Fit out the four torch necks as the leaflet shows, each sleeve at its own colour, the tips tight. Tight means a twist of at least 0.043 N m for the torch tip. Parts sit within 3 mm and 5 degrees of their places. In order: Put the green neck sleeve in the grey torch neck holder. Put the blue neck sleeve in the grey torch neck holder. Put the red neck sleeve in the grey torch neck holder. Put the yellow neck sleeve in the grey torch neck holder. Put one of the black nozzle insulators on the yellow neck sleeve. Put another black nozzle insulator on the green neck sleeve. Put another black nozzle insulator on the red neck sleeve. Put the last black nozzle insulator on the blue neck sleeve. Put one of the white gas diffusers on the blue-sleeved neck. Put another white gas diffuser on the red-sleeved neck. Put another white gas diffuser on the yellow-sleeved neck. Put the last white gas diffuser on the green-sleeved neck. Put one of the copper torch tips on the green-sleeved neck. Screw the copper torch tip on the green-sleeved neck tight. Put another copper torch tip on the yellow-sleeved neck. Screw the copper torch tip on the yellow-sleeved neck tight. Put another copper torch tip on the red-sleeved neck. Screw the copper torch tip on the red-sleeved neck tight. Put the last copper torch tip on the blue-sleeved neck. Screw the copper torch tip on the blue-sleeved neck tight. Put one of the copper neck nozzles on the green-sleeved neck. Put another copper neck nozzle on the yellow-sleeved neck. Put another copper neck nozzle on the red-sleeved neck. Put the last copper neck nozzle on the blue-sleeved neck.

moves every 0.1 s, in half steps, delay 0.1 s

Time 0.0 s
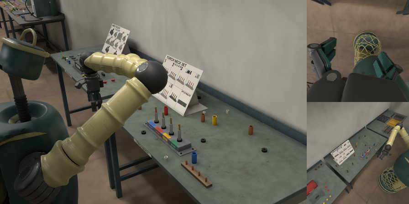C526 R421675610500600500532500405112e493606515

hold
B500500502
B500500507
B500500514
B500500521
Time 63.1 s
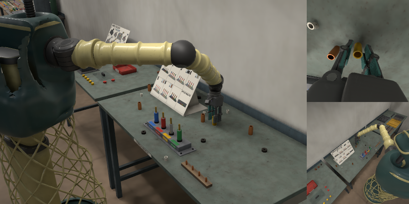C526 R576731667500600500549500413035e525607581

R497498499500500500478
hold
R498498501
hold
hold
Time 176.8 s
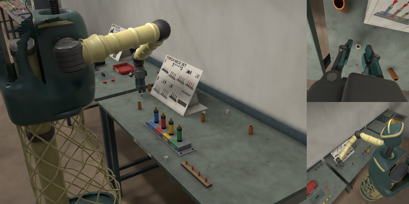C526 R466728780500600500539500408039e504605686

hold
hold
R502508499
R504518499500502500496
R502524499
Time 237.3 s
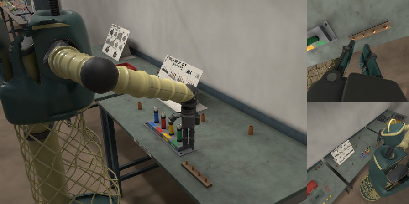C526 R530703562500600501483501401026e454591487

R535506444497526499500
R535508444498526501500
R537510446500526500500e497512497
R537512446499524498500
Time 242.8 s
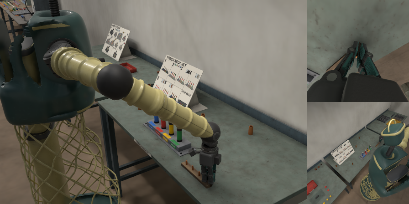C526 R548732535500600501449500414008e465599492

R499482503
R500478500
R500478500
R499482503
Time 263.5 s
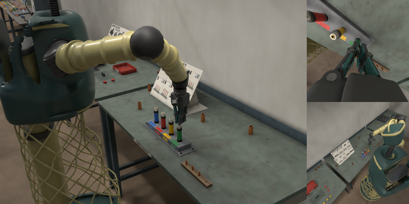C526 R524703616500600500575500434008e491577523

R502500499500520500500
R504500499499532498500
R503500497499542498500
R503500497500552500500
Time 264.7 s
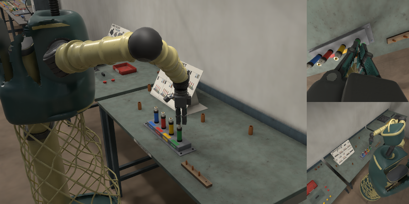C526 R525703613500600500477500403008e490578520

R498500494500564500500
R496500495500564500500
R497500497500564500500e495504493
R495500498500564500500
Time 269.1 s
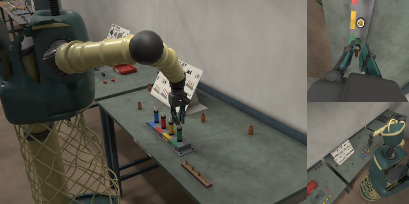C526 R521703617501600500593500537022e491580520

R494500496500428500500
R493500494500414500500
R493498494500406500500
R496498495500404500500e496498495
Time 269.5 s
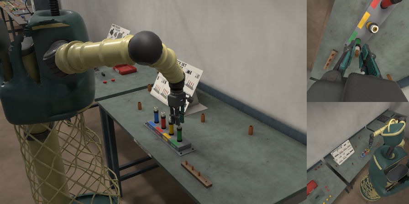C526 R520703615500600500561500579022e490580519

R498498494500404500500
R499500492498402501500
R501500491500402500500e493500494
R504498492500404500500
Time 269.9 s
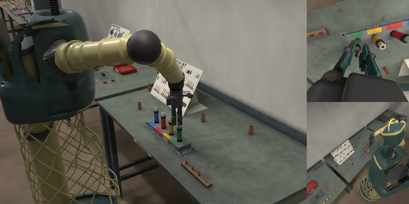C526 R519703614500600500490500600022e489579518

R503498490500404500500
R506500493500402500500
R507500495500404500500e497502499
R508500497500404500500
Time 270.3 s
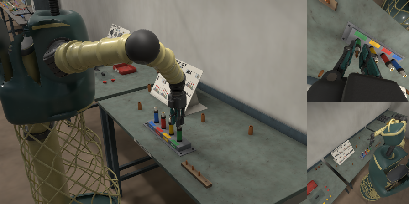C526 R520703612500600500425500566022e488579517

R508500497500402500500
R508498499500402500500
R509498501500404500500e503500503
R510500503500404500500
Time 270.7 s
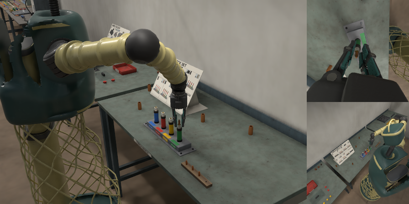C526 R522703611500600500400500498022e488578517

R508500505500402500500
R507500506499402498500
R505500509499404498500e505502507
R503498509498402501500
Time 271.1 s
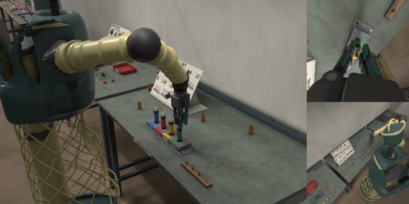C526 R524703612500600500428500430022e489578519

R503498509498400501500
R502498512500400500503
R500500511500400500500
R497500510500400500493e506504504
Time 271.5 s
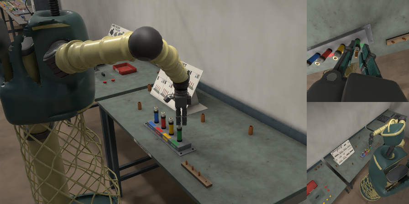C526 R525703614500600500497500400024e490577521

R497500510500408500500
R496500508500422500492
R496500506500440500500
R496500506500460500487
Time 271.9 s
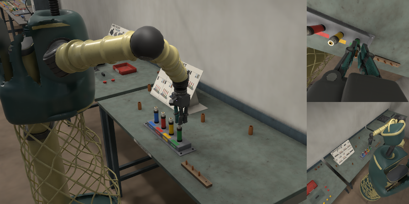C526 R525703615500600500561500421013e492577522

R497500503500480500500
hold
hold
hold
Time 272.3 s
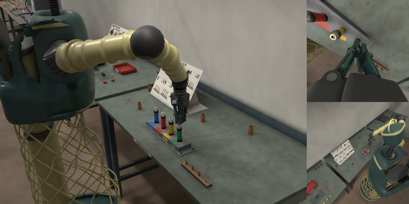C526 R524703616500600500575500434008e492577523

hold
R500498500500510500500
R501498497500522500500
R501498497500532500500
R503498497500542500500
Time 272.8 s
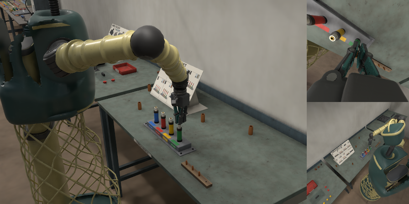C526 R524703616500600500570500428008e492577523

R502498495500552500500e496506495
R502500495500560500500
R502500493500564500500
R500498494500564500500
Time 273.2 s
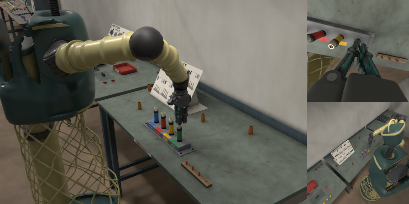C526 R525703615500600500537500407008e491578522

R500498494498564501500
R500498494498564501500
R498498494500564500500e495504493
R498498494500564500500
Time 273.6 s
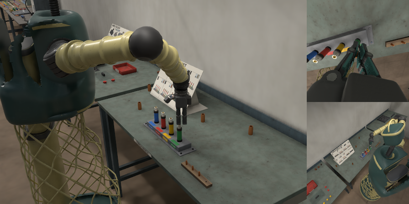C526 R525703613500600500488500401008e490577521

R498498494500564500500
R496498495500564500500
R496498495500564500500
R494498496500562500500e495504493
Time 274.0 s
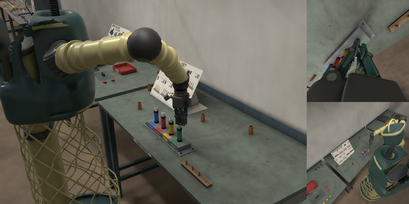C526 R525703612500600500442500418008e489578519

R495498498500562500500
R495498498500564500500
R495498498500564500500
R493498498500564500500
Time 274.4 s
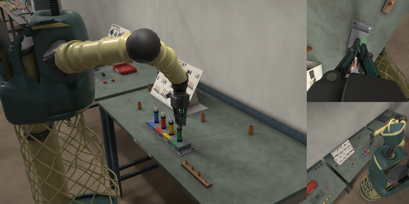C526 R523703611500600500411500455008e488578518

R494498500500564500500e496506495
R494498500500564500500
R494498500500564500500
R494498502500564500500
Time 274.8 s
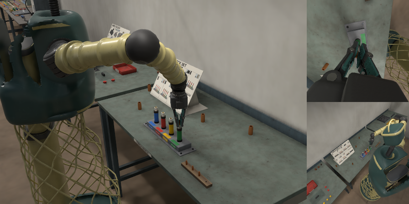C526 R522703611500600500400500503008e488579517

R494498502500564500500
R495498504500566500500
R495498504500566500500e499506498
R495498504500564500500
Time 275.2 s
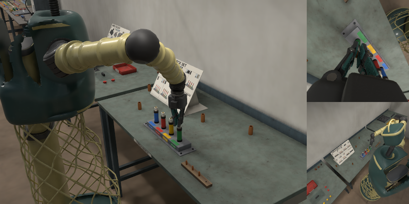C526 R521703611500600500414500551008e488579517

R498498505500564500500
R498498505500564500500
R498498507500564500500
R498498507500562500500
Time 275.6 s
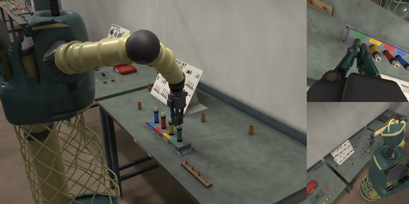C526 R520703613500600500448500586008e488579518

R500498504502546499500
R501498504501528497500e500506496
R501498502499522498500
R501498502500522500500
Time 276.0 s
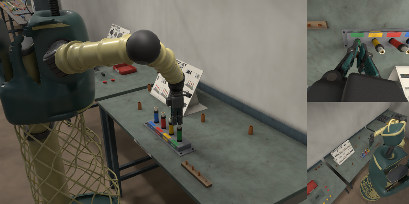C526 R519703614500600500482500598008e489580518

R501498502500522500500
R501498502500524500500
R501498504500538500500
R502498506499556498500
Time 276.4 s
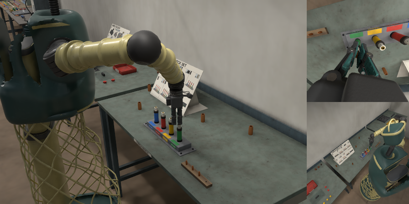C526 R519703614500600500499500600008e489580518

R502498506499562498500
R505498507500564500500
R505498507500564500500e503506501
R507498506499564498500
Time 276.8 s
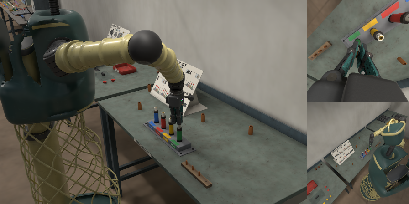C526 R520703615500600500544500590008e490580519

R506498504499564498500
R506498504499562498500
R505498502499556498500
R505498502500546500500
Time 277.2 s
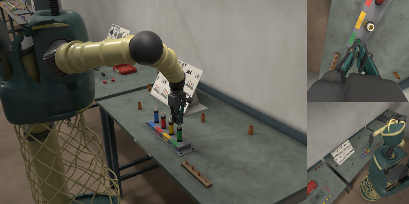C526 R521703616500600500581500559008e491581520

R504498500500534500500
R503500501499524498500
R502500499499514498500
hold
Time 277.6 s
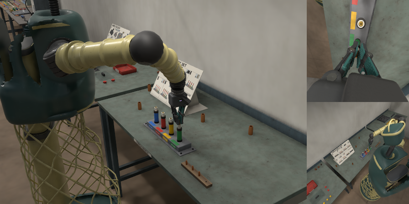C526 R521703617500600500594500534008e491581520

hold
R502500499498498501515
R502500499498498501513
hold
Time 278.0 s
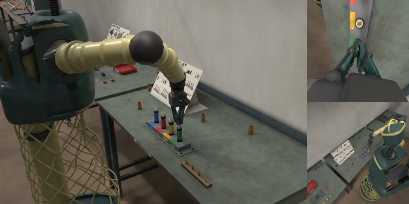C526 R521703617500600500595500532008e491581520

R498500501
R498498501500498500500
R496498501500482500500
R496500500500464500500e496504495
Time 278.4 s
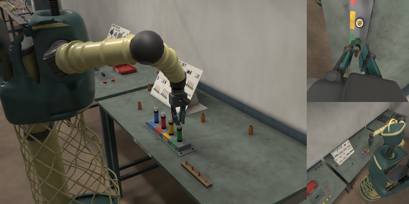C526 R522703617500600500595500532022e491581520

R495500498500444500500
R492500496500426500500
R492498495500414500500
R493498494500406500500
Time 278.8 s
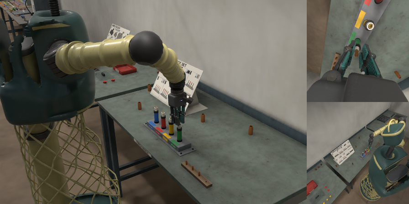C526 R521703616500600500573500568022e490581520

R495498493500404500500
R497500492500404500500e495502491
R499500492500402500500
R501500491500402500500
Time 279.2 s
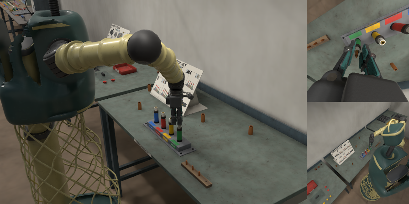C526 R519703614500600500509500600022e489580518

R503500490500404500500
R504500492500404500500e493500494
R506498493500402500500
R509498495500402500500
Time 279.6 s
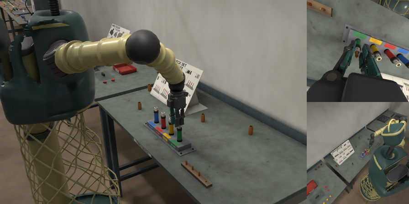C526 R520704612500600500439500579022e488579517

R509498497500404500500
R508500499500404500500e503500501
R507500502500404500500
R509500501500402500500
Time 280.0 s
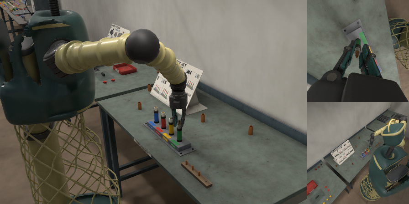C526 R522703611500600500401500517022e488579517

R510500503500402500500e504500505
R508498505500404500500
R507498506499404498500
R505498507499402498500
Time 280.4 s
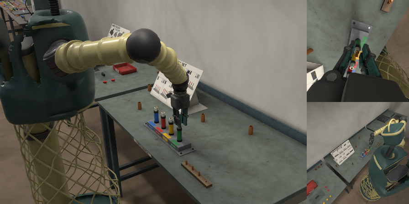C526 R524703611500600500416500445022e489578518

R503500509498402501500e507502508
R503500509498400501500
R502500510500398500503
R500498511500400500500
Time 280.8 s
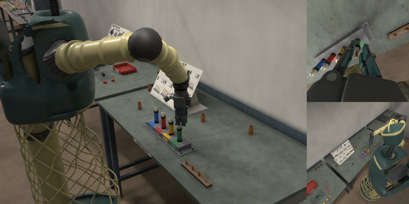C526 R525703613500600500478499403022e490578520

R498500511500402500492
R495500510500410500500
R495500508500422500490e503504501
R496498506500440500500
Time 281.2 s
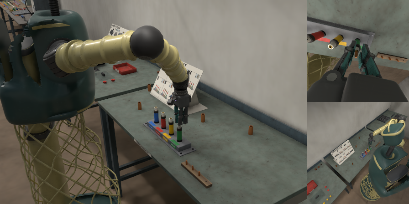C526 R525703615500600500549500413016e491577522

R497500503500458500486
R499500503500480500500
R500500500
hold
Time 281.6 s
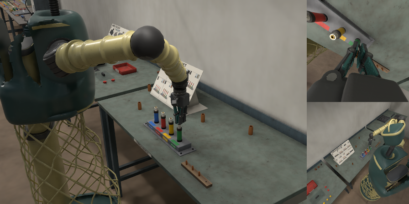C526 R524703616500600500575500434009e492577523

hold
hold
R502500499500510500500
R502500499500520500500
R504500499500532500500
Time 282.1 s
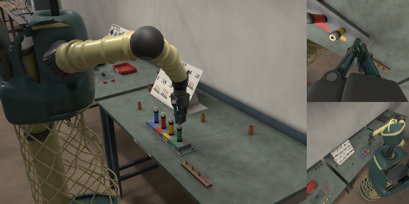C526 R524703616500600500572500430008e492577522

R503500497500542500500
R503500497500552500500
R502500495500560500500
R502500495499564498500
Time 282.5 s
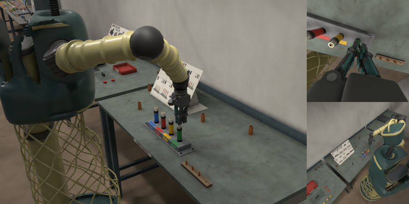C526 R525703615500600500543500410008e491577522

R502500493499566498500e495504493
R502500493500564500500
R502500493500564500500
R500500494500564500500
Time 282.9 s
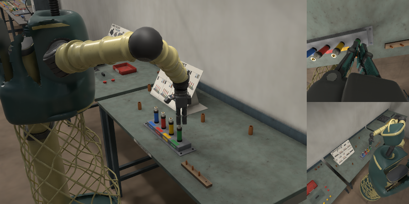C526 R525703614500600500495500400008e490578521

R500500494500564500500
R498500494498564501500
R498500494498564501500e496504495
R498500494500564500500
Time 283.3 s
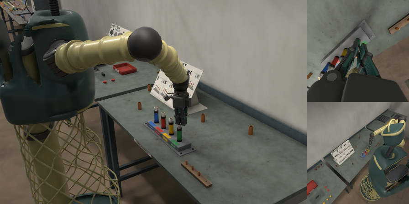C526 R525703612500600500448500415008e490578520

R496500495500564500500
R497500497499564498500
R497500497500564500500
R495500498500564500500
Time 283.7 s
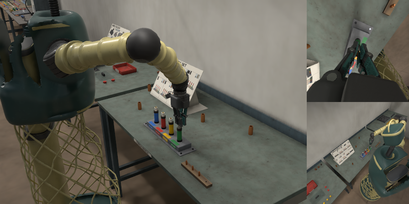C526 R523703611500600500413500450008e488578519

R495500498498564501500e498504494
R495500498498564501500
R496500500500564500500
R494500500500564500500
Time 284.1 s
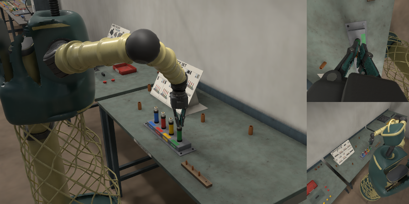C526 R522703611500600500400500497008e488579518

R494500500500564500500
R494500502500564500500
R494500502500564500500e501506497
R495500504500564500500
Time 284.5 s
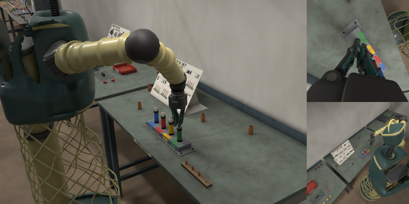C526 R521703611500600500411500545008e488578517

R495500504500564500500
R496500506500564500500
R496500506500564500500
R498500505500564500500
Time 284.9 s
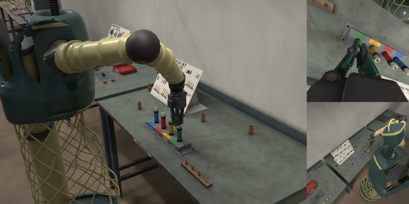C526 R520703612500600500443500582008e488579517

R498500505500564500500e502506499
R498500507500564500500
R500500506500564500500
R500500506500564500500
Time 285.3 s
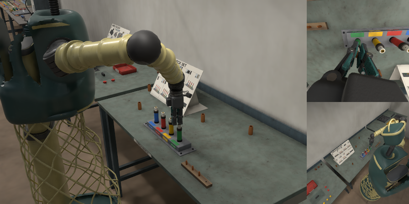C526 R519704614500600500489500599008e489580518

R500500506500564500500
R502500506500564500500e503506501
R502500506500564500500
R502500506500564500500
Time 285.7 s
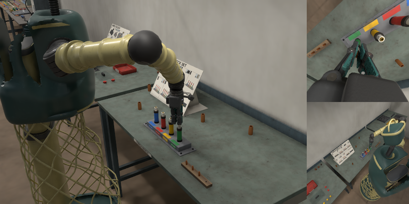C526 R520704615500600500538500593008e490580519

R504500505500564500500
R504500505500564500500
R504500505500562500500
R505500502499556498500e503506501
